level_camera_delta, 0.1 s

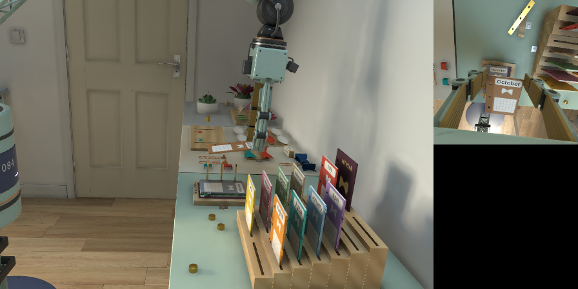R 123 283 982, -6 100 -7, 6 -6 -100, 90. Base. Camera 466, 2 30 95, 100 -6 0

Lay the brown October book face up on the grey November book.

R489543519505499514489 B500500500
